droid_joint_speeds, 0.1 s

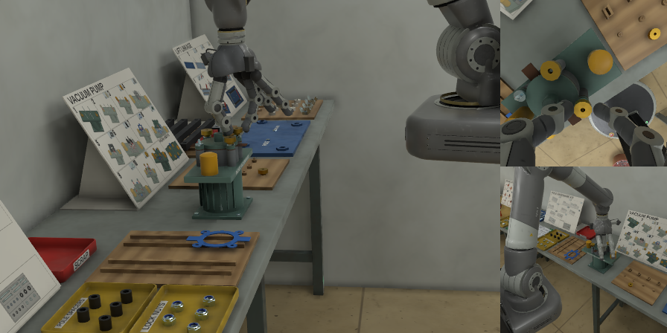R joints -29 20 -17 110 -8 60 109, 539 122 188, 0 0 -100, -46 -89 0, 26, tips 0 -26 176, 30 124 157, 0 24 178, -30 124 157. Torso joints 724. Base. Camera -160 1557 541, 41 -87 -27, -91 -41 -6

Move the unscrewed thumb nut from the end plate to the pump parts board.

[-0.33, 0.03, -0.40, 0.03, 0.19, 0.00, 1.88, 0.85, 0.000, 0.016, 0.001, 0.000, 0.000, 0.000, 0.000, -0.021, 0.001, 0.000, 0.000, 0.000, 0.000, 0.000, 0.000, 0.00]
